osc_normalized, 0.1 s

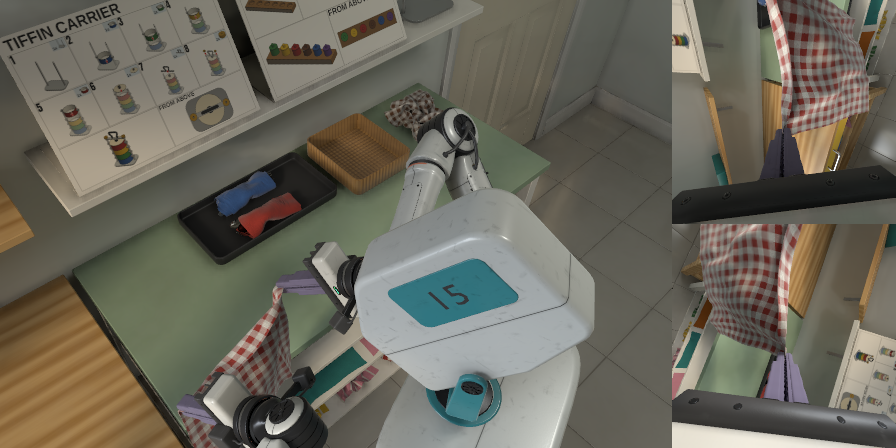R 424 -101 1088, 79 -2 -61, 61 -2 79, 2. L 430 167 1088, 79 -2 -61, -61 1 -79, 2. Base. Camera 42 410 1942, 32 -59 -74, -87 -49 0

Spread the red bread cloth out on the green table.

[-0.002, -0.003, 0.000, 0.000, 0.000, 0.000, 1.00, 0.001, -0.008, 0.001, 0.000, 0.000, 0.000, 1.00, 0.011, 0.001, -0.002]
